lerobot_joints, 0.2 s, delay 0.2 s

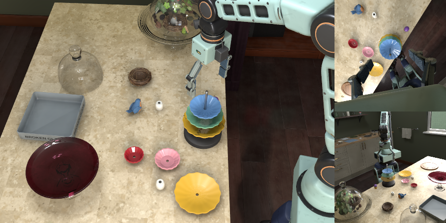R joints 19 13 -17 105 4 62 -1, 395 -242 248, 0 0 -100, -59 -81 0, 117. Torso joints 441. Base. Camera 304 623 1143, 16 -62 -77, -97 -24 0
{"j1.pos": 18.8, "j2.pos": 13.1, "j3.pos": -17.0, "j4.pos": 105.0, "j5.pos": 4.3, "j6.pos": 62.4, "j7.pos": -1.1, "grip.pos": 85, "t1.pos": 441.1, "forward.pos": 0.0, "left.pos": 0.0, "turn_left.pos": 0.0}

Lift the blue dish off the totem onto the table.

{"j1.pos": 19.6, "j2.pos": 18.1, "j3.pos": -16.3, "j4.pos": 110.5, "j5.pos": 6.4, "j6.pos": 52.3, "j7.pos": -2.8, "grip.pos": 85, "t1.pos": 441.0, "forward.pos": 0.0, "left.pos": 0.0, "turn_left.pos": 0.0}
